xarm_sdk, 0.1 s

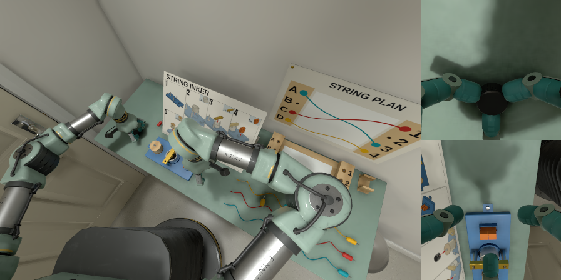R 422 -211 180, 0 0 -100, -54 84 0, 62, tips 0 -39 147, 33 19 146, -34 20 146. L 627 148 6, 0 0 -100, 17 99 0, 22, tips 0 20 132, 16 -9 131, -16 -9 131. Base. Camera 250 -300 793, 41 10 -91, 7 -99 -8
right.set_servo_cartesian([422.4, -210.9, 179.6, 180.0, 0.0, -147.4])
right.set_gripper_position(371)
right.move_thumb(0.0, -39.2, 146.9)
right.move_index(33.5, 19.1, 146.1)
right.move_middle(-34.1, 19.5, 146.2)
left.set_servo_cartesian([626.7, 148.1, 6.4, -180.0, -0.2, 170.1])
left.set_gripper_position(131)
left.move_thumb(0.0, 20.3, 131.6)
left.move_index(15.9, -8.9, 131.3)
left.move_middle(-16.0, -8.9, 131.2)
base.move(0.0, 0.0, 0.0)

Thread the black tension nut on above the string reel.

right.set_servo_cartesian([422.3, -210.9, 179.7, 180.0, 0.0, -147.4])
right.set_gripper_position(372)
right.move_index(33.1, 18.8, 146.1)
right.move_middle(-34.2, 19.7, 146.2)
left.set_servo_cartesian([624.0, 142.9, 46.4, -180.0, 0.0, 173.2])
left.set_gripper_position(42)
left.move_thumb(0.0, 13.2, 127.4)
left.move_index(5.3, -2.9, 124.5)
left.move_middle(-6.5, -3.4, 124.7)
base.move(-0.1, 0.2, 0.0)
